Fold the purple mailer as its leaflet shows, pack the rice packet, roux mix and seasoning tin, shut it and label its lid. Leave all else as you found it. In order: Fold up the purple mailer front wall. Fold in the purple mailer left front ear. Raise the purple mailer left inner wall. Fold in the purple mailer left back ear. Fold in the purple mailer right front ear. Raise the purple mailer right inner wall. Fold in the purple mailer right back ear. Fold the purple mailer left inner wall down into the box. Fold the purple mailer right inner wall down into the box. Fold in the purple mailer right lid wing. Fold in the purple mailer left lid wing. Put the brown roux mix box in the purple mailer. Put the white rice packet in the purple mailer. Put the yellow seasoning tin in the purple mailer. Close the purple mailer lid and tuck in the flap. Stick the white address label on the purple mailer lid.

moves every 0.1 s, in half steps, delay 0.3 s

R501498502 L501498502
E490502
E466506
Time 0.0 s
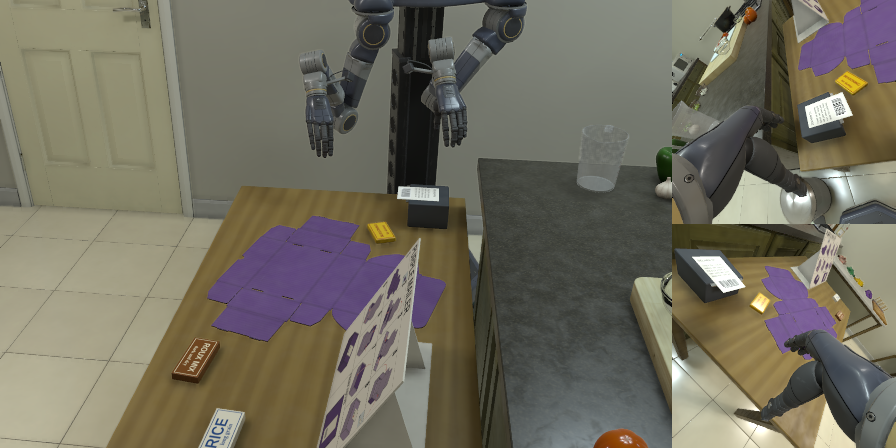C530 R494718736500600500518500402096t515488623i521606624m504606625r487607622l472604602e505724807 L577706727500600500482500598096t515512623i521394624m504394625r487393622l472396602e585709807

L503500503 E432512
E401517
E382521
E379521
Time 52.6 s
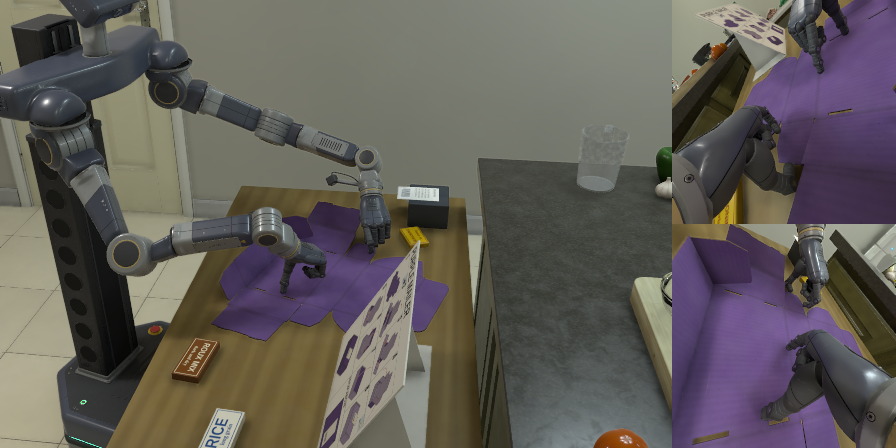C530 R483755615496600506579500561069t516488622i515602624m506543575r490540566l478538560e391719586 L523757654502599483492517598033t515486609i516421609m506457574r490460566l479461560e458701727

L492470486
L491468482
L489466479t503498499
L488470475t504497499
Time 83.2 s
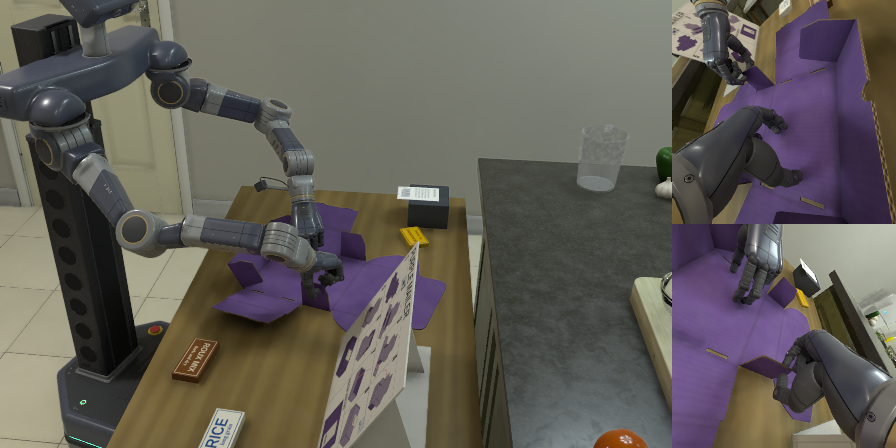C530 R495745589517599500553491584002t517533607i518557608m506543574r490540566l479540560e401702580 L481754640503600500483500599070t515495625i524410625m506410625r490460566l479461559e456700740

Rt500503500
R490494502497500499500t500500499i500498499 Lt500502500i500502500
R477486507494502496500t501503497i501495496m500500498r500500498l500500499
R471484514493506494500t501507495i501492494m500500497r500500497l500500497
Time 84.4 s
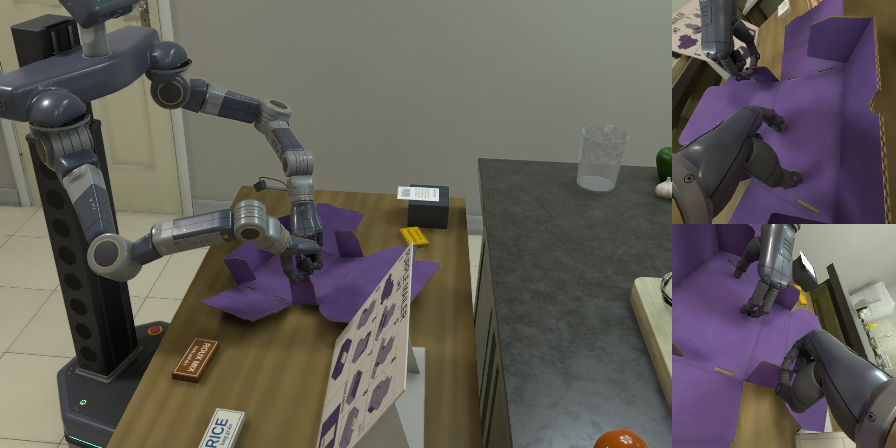C530 R484741597522597487566495575000t516537606i519551608m507543569r490540561l479540555e385713575 L480754640503600500484501599074t514498624i524412625m508406625r490460566l479461559e456700741

R479528533493522499500 Li499498500m498500501
R481532527491520499500 Li499497500m498502501
R482534525491516499500t504507499i503488491m500501498r499501499l500501498 Lt502497500m498504501
R485528517494510500500t503505500 Lm498505501
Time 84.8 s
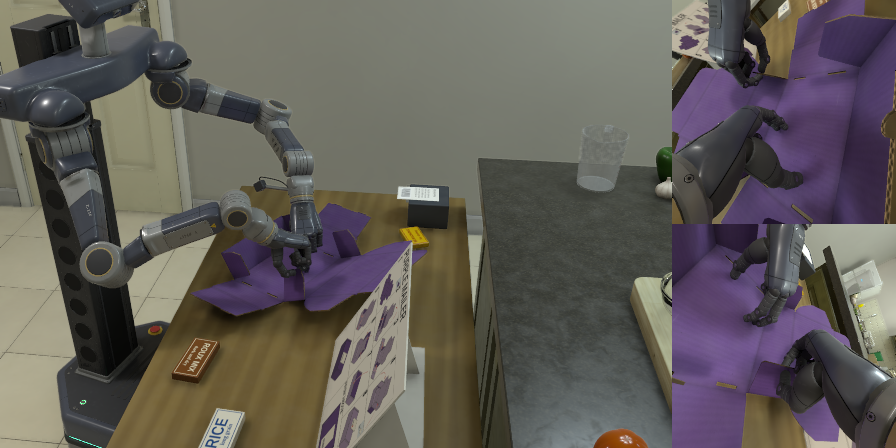C530 R479743603522595477578497563000t516538604i519553609m507544565r491540558l479541553e380720578 L480754640503600499484501599076t515499624i524412626m507403626r490460566l479461559e456700741

R490520508 Lt502495500m498505501
Rt502503502i503486489m500501499r500501499 Li498499499m498505501
R497512503 Lt501496501m498505501
Lm499506501
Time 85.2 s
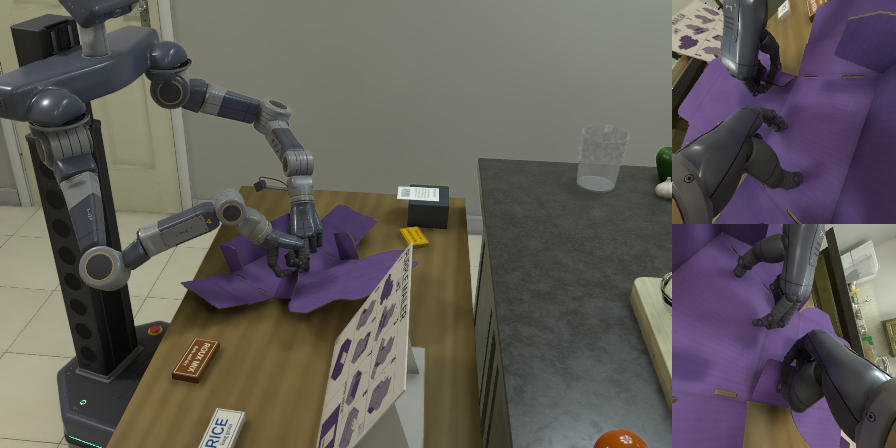C530 R476747606521593469584499554000t516540602i518554611m507544563r490541557l478542551e377724581 L480754640502600499485501599075t516498624i524410626m506406625r490460566l479461559e456700741

Rt502502503i503485488r500501499 Lt500496501i499498500
Lm499505502
Lm500505502
R499506498501500502500 Lt499495500
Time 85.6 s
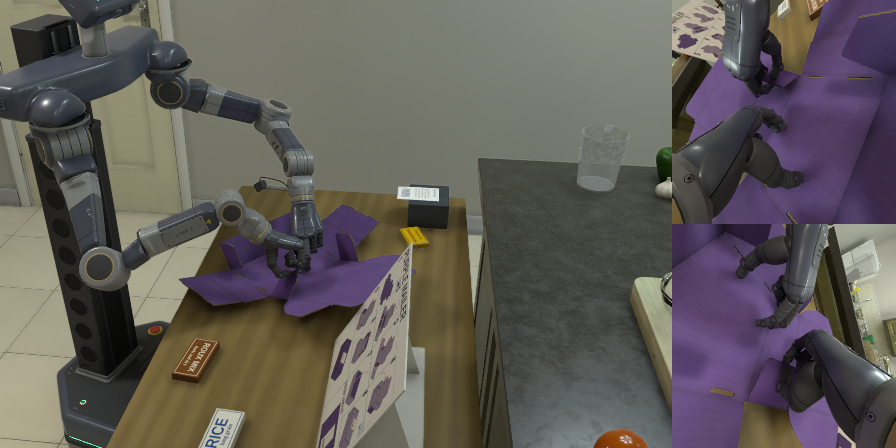C530 R476748607520593470584499554000t517540602i519554611m507545562r490542556l478542551e377725582 L480754640502600500484500599074t516498624i522410625m505408625r490460566l479461559e456700740

R500504494504500500500 L499528507505498502500i501499500
R502502488507496501500 L499524507503496503500
R507502484508492503500t501502504i504485487 L499520509503494501500t499494501m500505502
R512498482505488502500 L499518509503490501500i501501501m500506502
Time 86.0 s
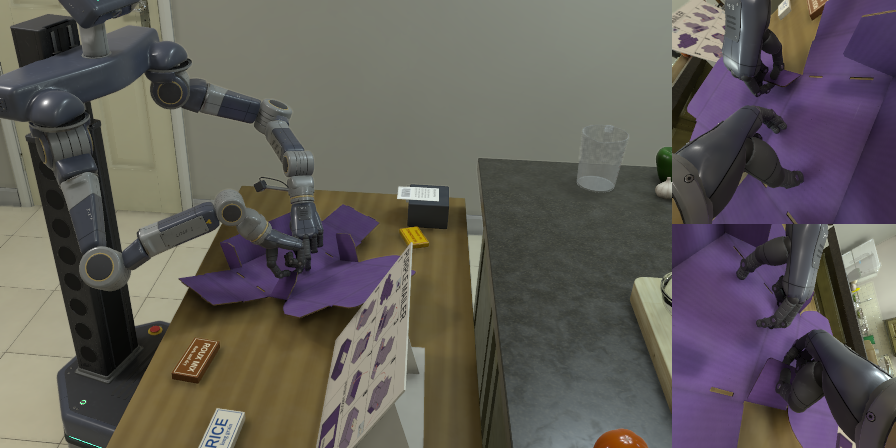C530 R476748607520593470584499554000t517540602i519554611m507545562r490543556l478542551e377725581 L480754640503600500484500599073t516497624i522410625m506409625r490460566l479461559e456700740

R515494479505484502500e509478481 L501518508503484501500
R519492479507480501500 L501516508501480502500i500501500
R523492482507478501500 L500516511501478502500m500507500
R524492486505476502500 L499516509503478501500t503496500
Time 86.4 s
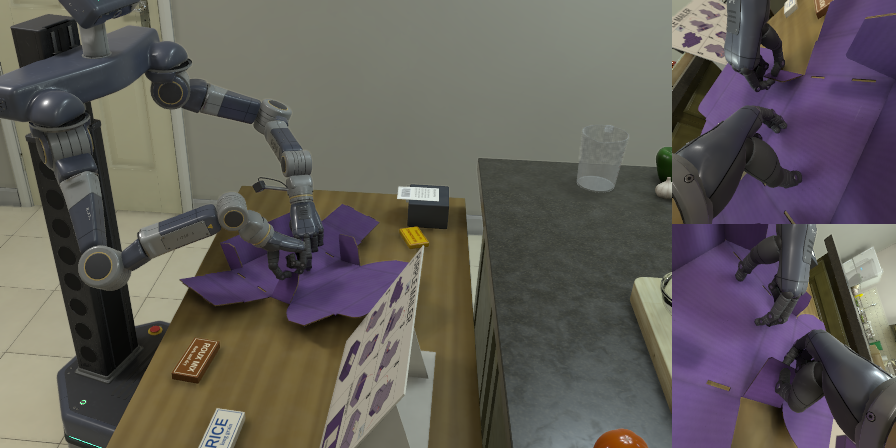C530 R477747605520595477580497559000t518539603i518554611m507545562r490543556l478542551e377723580 L480754640503600499478502598073t514496625i524409625m506408626r490460566l479461559e456701741

R525494488505476502500t502506499 L499516507503476501500t504496500m500504499
R525496488507478501500 L500514506501476502500t505496500e497506499
R524496490508478503500 L500514506501478502500m500502500
R522498491508480503500t502509496i502490492 L500514504500480500500t506494501m500501500
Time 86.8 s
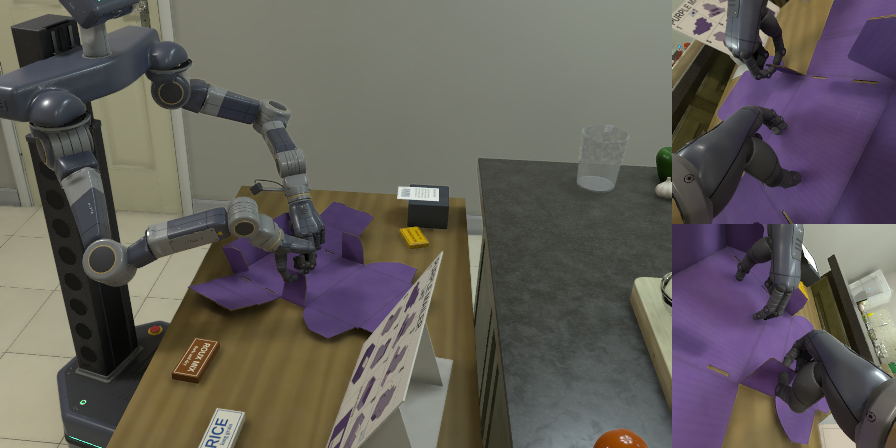C530 R482745601521597485569496572000t517535607i519551608m507545562r490543556l478542551e382717576 L481754641503600499463502593070t512497624i523410625m506412626r490460566l479461559e455702742

R519498494505484502500 L498514505500484500500
R515498494505488502500 L497514503501488502500t507494501m499500500
R511496495506490504500t502510496i502492494 L497514503501490502500m499499500
R507498497505494502500t501505498i501496497 L499514503500492500500
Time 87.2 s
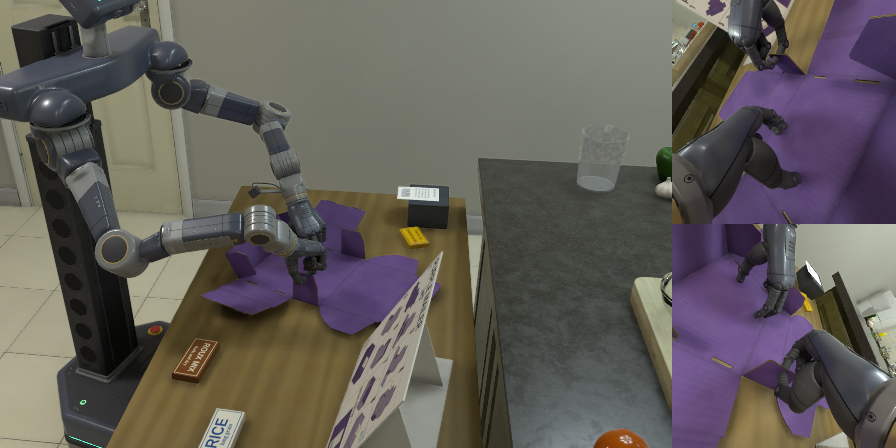C530 R487744599520598494557494582000t517535608i520549606m507545562r490543556l478542551e389711577 L482754642503600500449501586070t513497624i523410625m507413625r490460566l479461559e455702742

R502498499t500499500i500501500 Lt506496500
Rt500498500i500502501 Lt506497500m500499500
Rt500496500i499503501
Rt500496500i499504500 Lt507497501m500498501
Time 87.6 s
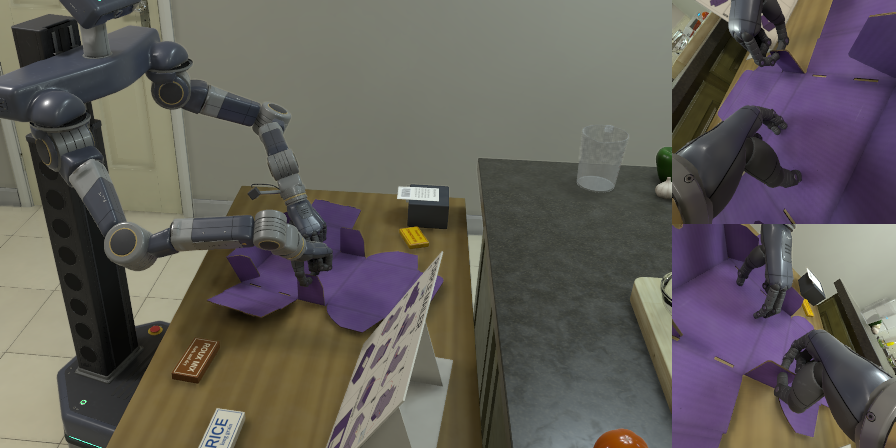C530 R489744598518598498552492585000t517535608i521549606m507545562r490543556l478542551e394708578 L482754642502600501445500583069t514495624i523410625m506412625r490460566l479461559e455703741

Rt500492500i498512500m500499503r500498502l500499502
Rt500492500i498514500m500498507r500499504l500499503 Lt507498501
Rt500497499i498512501m500499508r500497505l501498506 Lm500498501
Rm500499507r500499506l500499504
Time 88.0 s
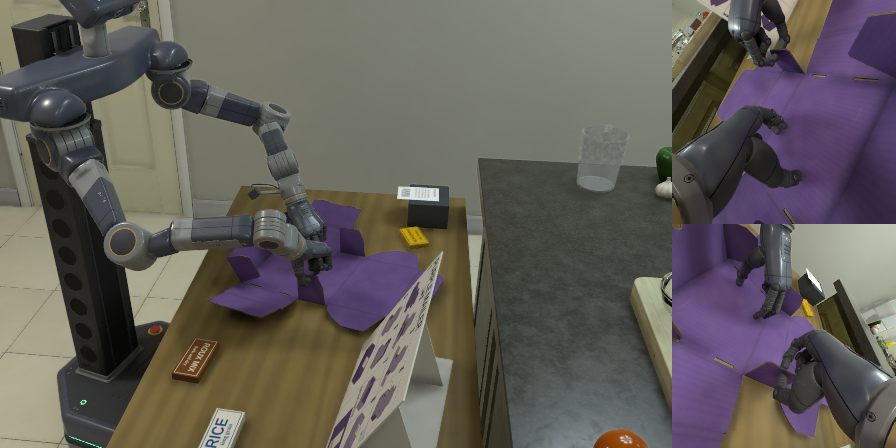C530 R489744599518598498552492585003t517531608i520553607m507545562r490543556l478542551e394708578 L482754642502600501445501583069t515495624i523410625m506411625r490460566l479461559e455703741

Rt500502499m500500505r500500504 Lm499497500
Rr500500504l500500502 Lt506499500
Rm500500502r500500502 Lm499496500
Rr500500502
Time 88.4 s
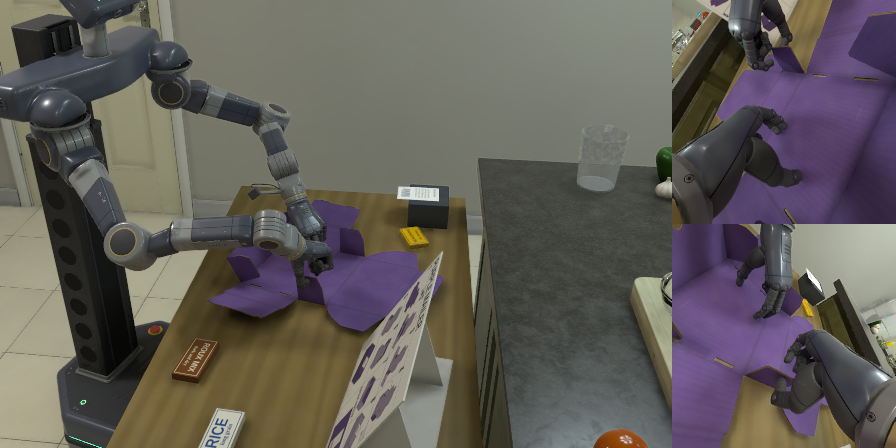C530 R489744598518598498552492585014t517526607i518566608m507543571r490540562l478540556e394708578 L482754642502600501445501583069t515495625i523410625m507412625r490460566l479461559e455703741

Rr500500502l500500502 Lt506500501m500497501
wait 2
Rl501500501
Lt505501500
hold
R498498501 Lm500497501
Lt505501500
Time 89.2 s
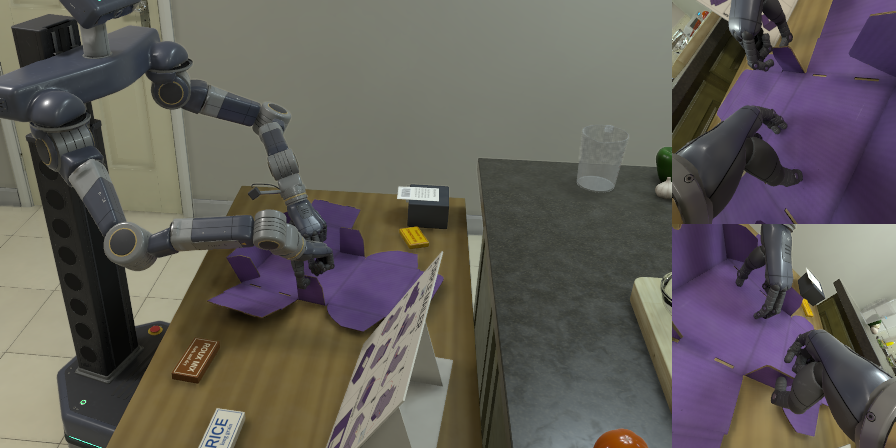C530 R489744598518598498552492585013t517527607i518567608m507543574r490540566l479540560e394708578 L482754642502600501445500583070t516495625i523410625m506410625r490460566l479461559e455703741

hold
Lt505502500
hold
R499500498 L494510502t505507500i500495500m500491500
R503502492501504502500 L493496503498502501500t505516499i500491501m500482499
R507502484501506502500 L492482501498508501500t503517498m500479499
R508502482503508501500 L487480499500518500500t498509499i500494500m500488499
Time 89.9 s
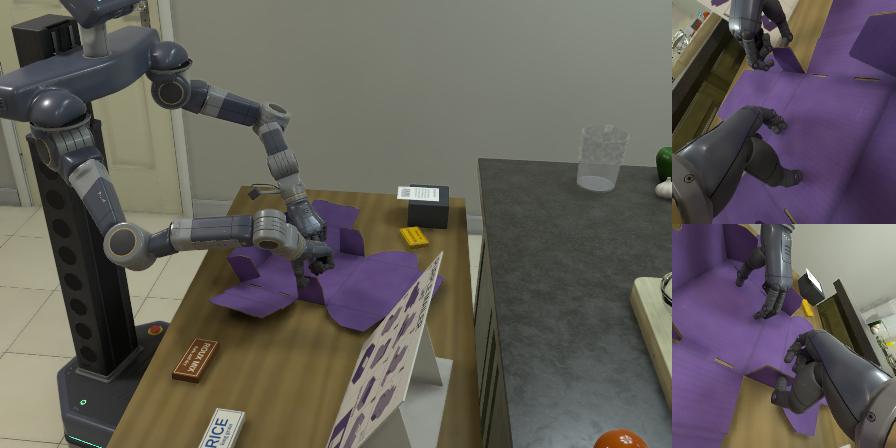C530 R489743598518598498552492585013t517527607i518567608m507543574r490540566l479540560e394708578 L482754642503600501445501583070t516496625i523410625m506410626r490460566l479461559e455703741

R506502482502508499500 L479486496500530500500t495500500i500497499m500501500
R503500490 L476494495500536500500m500506501e505484502
L476498495500536500500t497497501m500506501e506484500
R498500501 L476500495500536500500i500499500m500503500e506490498
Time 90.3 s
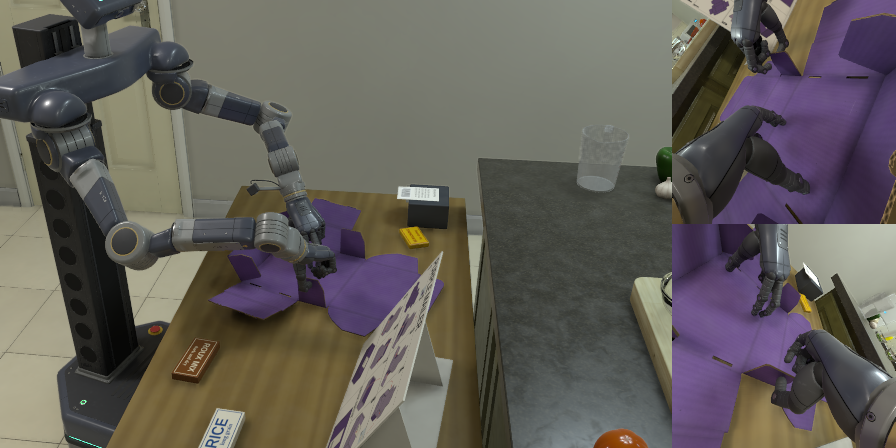C530 R491744595517599499555491583013t517527607i518567608m507543574r490540566l479540560e395707578 L481751641502600500451501587096t520512623i524400626m506391625r490460566l479461559e455702742

L474500494500536500500e504496494
L474500494500534500500e503498492
Rt500505500i500495500 L476500495500536500500e503500490
L476500495500536500500e503502486
